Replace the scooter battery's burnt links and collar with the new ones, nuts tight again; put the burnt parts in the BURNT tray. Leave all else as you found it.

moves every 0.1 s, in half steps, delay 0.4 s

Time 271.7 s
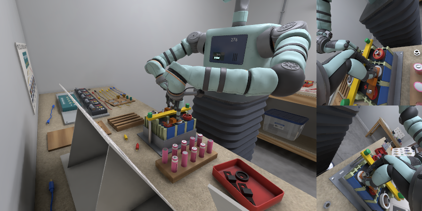C520 R522565425499600501568501427009t511524604i514555606m505537555e497528511 L527565395501600499491499400005t512473604i514448605m506463556e592520358

Ri501495498 L502496504500388502500t500497500i499502500m500500507e528524505
R500496504500496500500t501508497i502490496m500500498 L502496506500388502500t500495500i499504500
R500496504500506500500t501514495i503485494m500500497 L502496506500396502500i499505500
R500498502500546502500t501515494i502485494 L500498502500436502500t499496500i500506500
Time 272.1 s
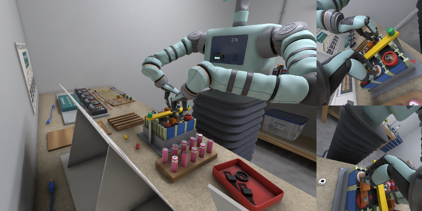C520 R523565424500600500600500507004t512527604i513551606m505537562e496522493 L527565395501600499577498436009t513476604i514445605m506463556e609524351

R500498502500590502500t502515494i502485494m500500497 Lt500498500i501504499
R500498502500608500500e501532588 Lt500492497i501508497m500500498
R500498502500612500500m500500497 L502498502498506500500t501486494i502512494m500500497
R500498502498612500500e509524576 L502498502500546500500t501485494i502514494
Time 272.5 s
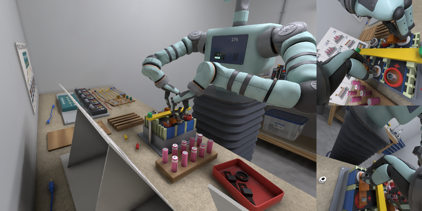C520 R523565424500600500600500504002t512529604i514549605m505537560e497521491 L527565395500600501600500509004t513472604i513448606m506463562e611530354

R500498502498612500500 L502498502500592498500t501484494i502515494m500500497
R502498502500612500500t503514495m500500498e517528539 L500496500500610500500t502485495i503515495e499460476
R502498502500612502500 L500496500502612500500m500500497
R502498502498612502500e534550491 L500496500502612500500
